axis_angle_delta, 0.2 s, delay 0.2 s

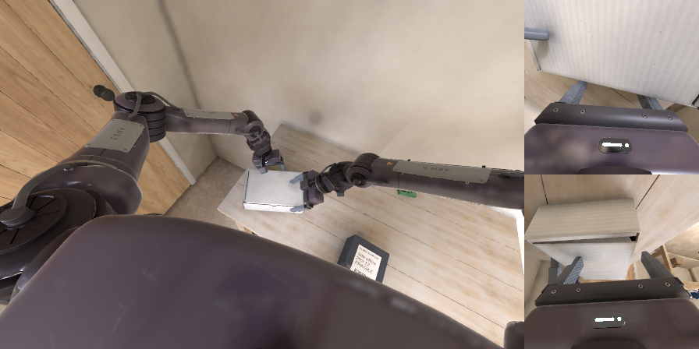R 421 2 873, -13 56 -82, -96 -27 -3, 108. L 526 119 831, 9 -30 -95, -25 92 -31, 90. Base. Camera 120 24 1501, 48 17 -86, 34 -94 0

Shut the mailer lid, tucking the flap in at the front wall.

right position: -1.1 -0.4 -1.4; rotation: -0.36 0.90 0.24 1.3; gripper: 11.0
left position: 0.0 -0.1 0.1
base: 0.0 0.0 0.0
